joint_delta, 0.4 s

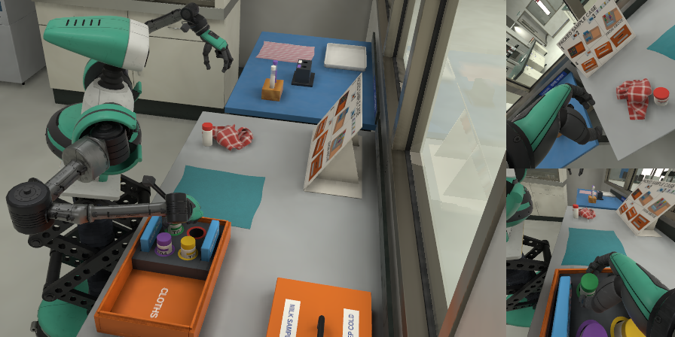R joints 106 131 -96 129 133 -82 -42, 228 -345 88, -33 36 -87, 69 72 4, 46, tips 15 16 124, 24 77 126, 7 78 126, -10 40 63, -22 39 57. L joints 116 94 -75 117 103 -79 1, 440 351 237, 1 -1 -100, -91 43 -1, 46, tips 15 -16 124, 24 -77 125, 6 -77 125, -10 -41 66, -21 -39 60. Torso joints 177. Base. Camera 188 -1489 1014, 18 81 -55, 98 -19 4

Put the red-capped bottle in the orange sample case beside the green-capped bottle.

R506517582527546459556501t500499500i500501500m500500500r500500502l500500502 L500500500500500500500501t500500500m500500500r500500500l501500499 B500500500
